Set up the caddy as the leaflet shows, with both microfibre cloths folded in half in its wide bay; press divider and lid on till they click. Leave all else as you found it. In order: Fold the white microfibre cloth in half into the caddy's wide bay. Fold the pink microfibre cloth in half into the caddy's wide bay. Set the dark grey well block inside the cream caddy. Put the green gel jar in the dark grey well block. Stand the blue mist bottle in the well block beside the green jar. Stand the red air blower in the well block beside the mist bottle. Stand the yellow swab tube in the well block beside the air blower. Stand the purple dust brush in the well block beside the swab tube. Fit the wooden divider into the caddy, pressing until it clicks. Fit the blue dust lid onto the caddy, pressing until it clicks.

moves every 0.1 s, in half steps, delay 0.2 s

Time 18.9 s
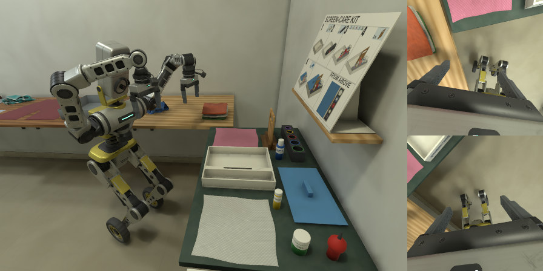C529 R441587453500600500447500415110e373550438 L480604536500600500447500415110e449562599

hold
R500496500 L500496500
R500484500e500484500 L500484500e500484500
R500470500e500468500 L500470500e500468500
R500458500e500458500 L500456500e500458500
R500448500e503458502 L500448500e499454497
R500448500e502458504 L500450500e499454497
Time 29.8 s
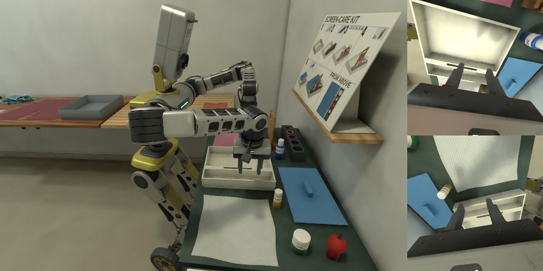C529 R536622391502599514401500514050e469556356 L544622445498599486599500486050e553566525

R476522441e463538472 L478520442495500502500
R469528420 L469528420493500501500
R465532409 L465532409493500501500
R464534406e448548475 L464534406490500501500
R464540406 L465538407490500501500
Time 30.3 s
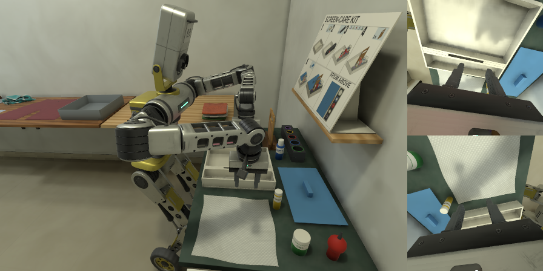C529 R531627376502599514401500514050e462563351 L539627431498598483599500486050e553568514

R463544408 L465544407490500501500
R464552413 L465552411
R468560418 L468558418494500499500
R474562428 L474562428496500500500
R476560441 L479560440
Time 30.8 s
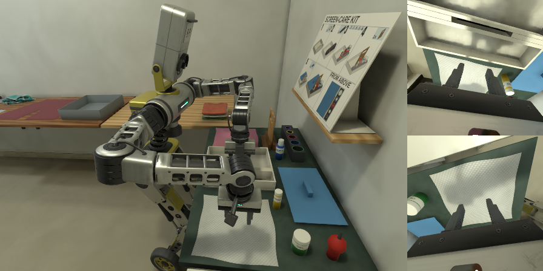C529 R521639352502599514401500514050e449574346 L529639407496597476599500486050e547576492

R483546458 L485548457
R490530473 L491532474
R498514487 L497516489
R499506497 L499506497
hold
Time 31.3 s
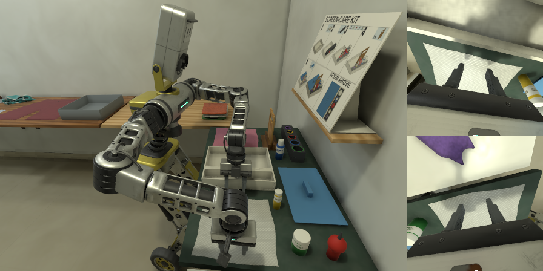C529 R516652339502599514401500514050e447579345 L525651394496597475599500486050e540585478

R500500500 L500500500
hold
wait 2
R500510500500502500500 L500510500500502500500
R500520500 L500520500
R502528501 L500528500
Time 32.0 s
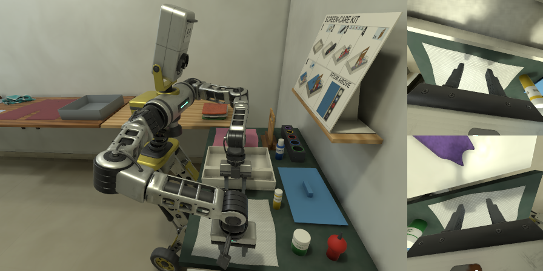C529 R516652339502599514401500514050e447579345 L525652394496597475599500486050e539586478

R502528501 L500528500
R501524498 L500526500
R500520500 L500520500
L500510500
R500510500500500500500
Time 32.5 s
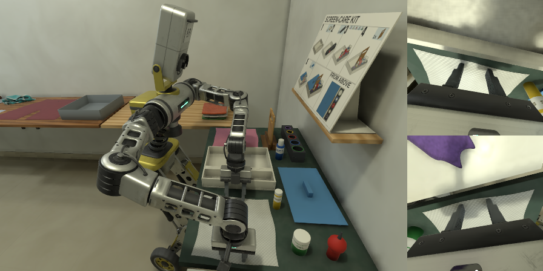C529 R517659339502599514401500515050e449581345 L525659394496597475599500485051e539589477

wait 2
R500510500500500500495 L500508500500500500495
hold
R500510500500500500495 L500508500500500500495
hold
R500510500502500501495 L500508500502500501495
